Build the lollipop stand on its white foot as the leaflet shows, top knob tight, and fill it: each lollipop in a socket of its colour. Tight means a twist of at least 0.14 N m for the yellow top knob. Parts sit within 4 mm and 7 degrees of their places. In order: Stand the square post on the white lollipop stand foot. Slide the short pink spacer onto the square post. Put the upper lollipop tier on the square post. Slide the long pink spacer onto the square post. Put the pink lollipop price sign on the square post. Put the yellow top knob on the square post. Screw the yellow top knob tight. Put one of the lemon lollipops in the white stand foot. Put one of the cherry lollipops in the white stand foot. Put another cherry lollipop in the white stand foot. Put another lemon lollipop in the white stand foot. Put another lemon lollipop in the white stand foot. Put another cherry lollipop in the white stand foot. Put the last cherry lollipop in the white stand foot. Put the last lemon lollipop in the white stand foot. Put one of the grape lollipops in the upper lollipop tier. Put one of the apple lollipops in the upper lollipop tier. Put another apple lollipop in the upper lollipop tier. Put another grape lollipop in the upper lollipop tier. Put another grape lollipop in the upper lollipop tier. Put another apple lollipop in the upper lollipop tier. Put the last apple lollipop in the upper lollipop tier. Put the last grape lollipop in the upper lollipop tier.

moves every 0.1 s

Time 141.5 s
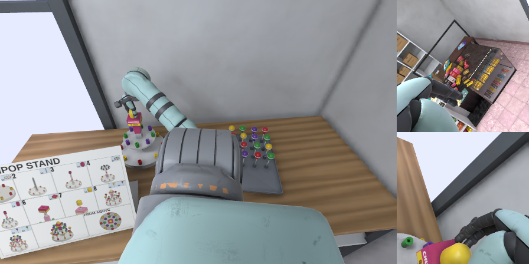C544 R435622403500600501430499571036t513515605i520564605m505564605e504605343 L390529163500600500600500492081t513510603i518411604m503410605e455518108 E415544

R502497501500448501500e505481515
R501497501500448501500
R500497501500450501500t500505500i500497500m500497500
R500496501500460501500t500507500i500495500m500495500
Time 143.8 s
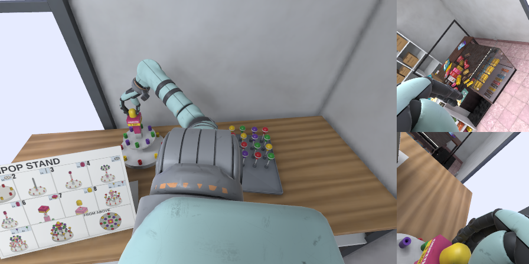C544 R435622403499600501402499522022t512523604i521557605m505558605e505599348 L390529163500600500600500492081t513510603i518411604m503410605e455518108 E415544

R501497498499547501500e507517486
R500498499500548501500
R500498499500548501500e485515488
R500498499499548500500
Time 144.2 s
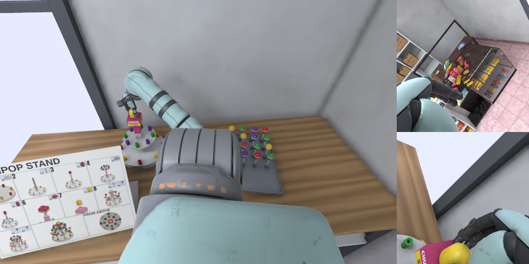C544 R436622403498600501442498581022t512523604i520557605m505558605e504606342 L390529163500600500600500492081t513510603i518411604m503410605e455518108 E415544

R500498499499548500500
R500498499499548500500
R501498499499548500500
R501498499499549499500
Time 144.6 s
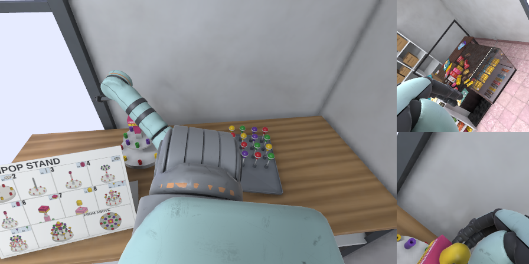C544 R436622403497600500511500599022t512523604i520557605m505558605e486610336 L390529163500600500600500492081t513510603i518411604m503410605e455518108 E415544

R501497498499547499500
R500497498499538499500
R500498498500527498500t503517495i499492498m500492498
R501498498500514498500t501506499i500497500m500497500
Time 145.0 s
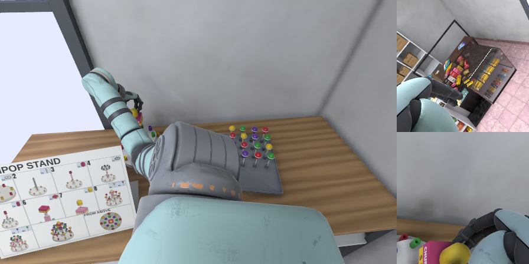C544 R436622403498600501564501577022t513522604i520557605m505558605e467605331 L391529163500600500600500492081t513510603i518411604m503410605e456518108 E415544

Rt500499500i500501500m500501500
Rt500499500i500501500m500501500
Rt500499500i499502500m500502500
Rt500498500i500502500m500502500
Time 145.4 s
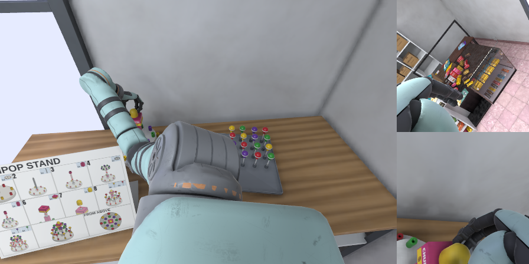C544 R436622403499600501566500575027t512520605i521559605m505560605e465605331 L391529163500600500600500492081t513510603i518411604m503410605e456518108 E415544

Rt500494500i500505500m500505500
Ri500505500
Rt500496500i500503500m500502500
Rt500499500
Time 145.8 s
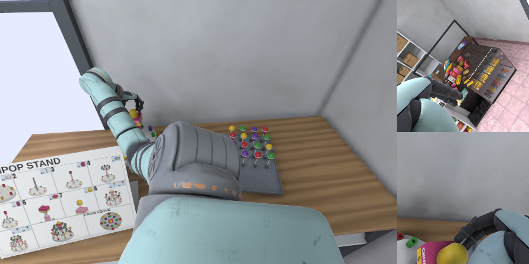C544 R436622403499600501566500575036t512515605i521564605m505564605e466605331 L390529163500600500600500492081t513510603i518411604m503410605e456518108 E415544

R501499499500499501500
R501499499500491500500
R501498499500481500500e523509506
R502498500500469500500
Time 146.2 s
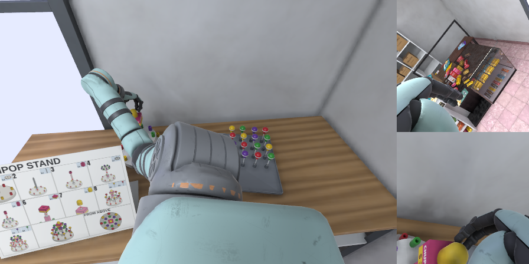C544 R436621403499600501555500584036t512515605i521564605m505564605e471607332 L391529163500600500600500492081t513510603i518411604m503410605e456518108 E415544

R502499500500460500500
R502498500501456500500
R501498499501455500500e553499516
R501499499500455500500
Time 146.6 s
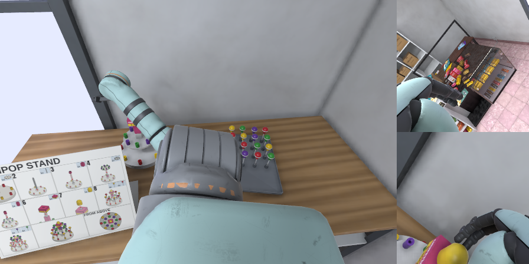C544 R436621403499600501494498600036t512515605i521564605m505564605e491609338 L390529163500600500600500492081t513510603i518411604m503410605e455518108 E415544

R501499499500455500500
R501498499500455501500
R501498499500457501500t500504500i499497500m500497500
R501498500500465501500t500506500i499495500m500495500
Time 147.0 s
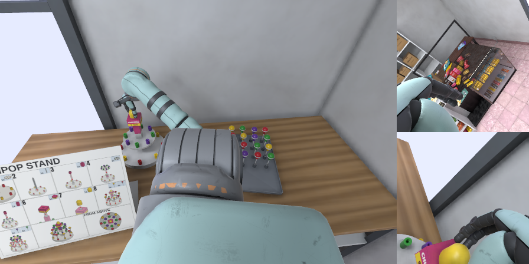C544 R435622403499600501433499575035t512516605i520563605m505563605e506604344 L390529163500600500600500492081t513510603i518411604m503410605e455518108 E415544

R502497500500475501500i500495500m500495500
R501497500500486501500t500505500i500495500m500495500
Rt500502500i500495500m500495500
Rt500500499i500497500m500500499
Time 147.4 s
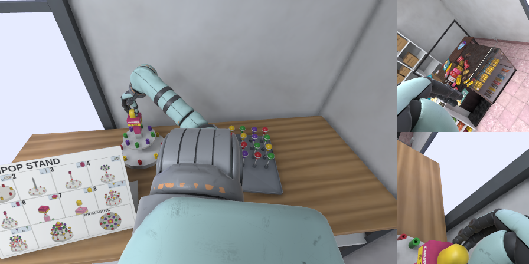C544 R435622403498600501418498556026t513520605i520558606m505558606e508602346 L390529163500600500600500492081t513510603i518411604m503410605e455518108 E415544

Rt501509498i500497499m500496498
Rt502518495i499494498m500493497
Rt502521494i499492497m500491497
Rt501515496i499493498m500493498
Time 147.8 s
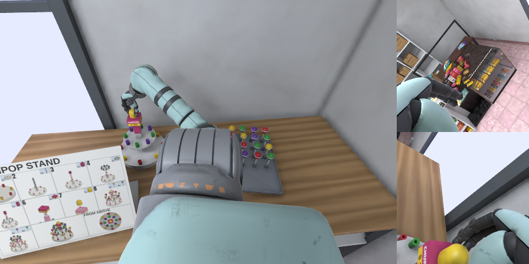C544 R435622403498600501418498557023t513522604i520557605m505558605e508602346 L390529163500600500600500492081t513510603i518411604m503410605e455518108 E415544

Rt501515496m500492498
R501498499500501500500
R501498499500506500500
R501498499500512500500
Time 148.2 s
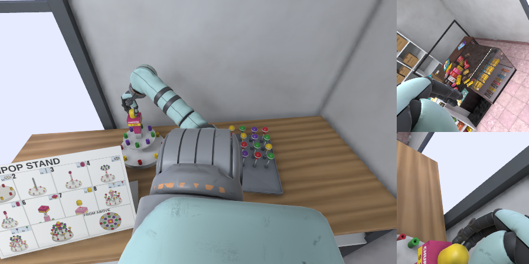C544 R436622403498600501420498560023t513522604i520557605m505558605e508602345 L390529163500600500600500492081t513510603i518411604m503410605e455518108 E415544

R501498499500519500500
R501498499499524500500
R500498499499526501500e487509493
R500498499500527501500t502517495i498492498m499491497
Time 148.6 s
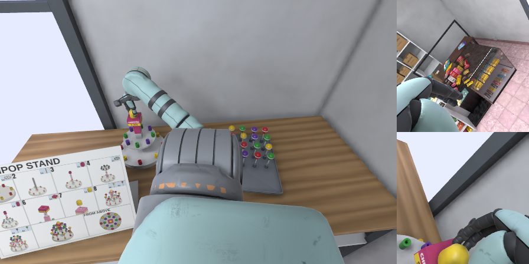C544 R435622403498600500444499583023t512522604i520557605m506558605e505605343 L390529163500600500600500492081t513510603i518411604m503410605e455518108 E415544

R501498499500527500500t502519494i498491497m499490496
R501498499500527499500t503521493i498490497m500489496
R501498499500528500500m500489496
R501498499500526500500
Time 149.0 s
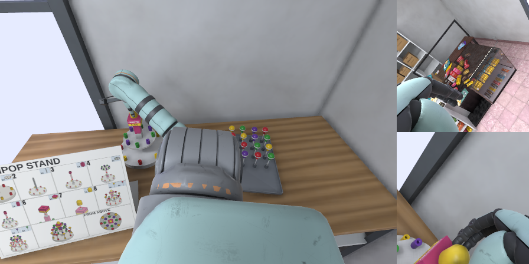C544 R436622403498600501483499599022t510522604i520556605m506558605e496608340 L390529163500600500600500492081t513510603i518411604m503410605e455518108 E415544

R501498499500519500500t506521493
R501498499500513500500
R502498499500494500500
hold
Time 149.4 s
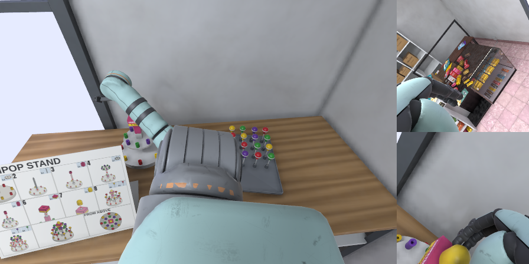C544 R436622403498600501496499600022t509522604i520556605m506559605e492609338 L391529163500600500600500492081t513510603i518411604m503410605e456518108 E415544

Rt508521494
R502498500
hold
hold
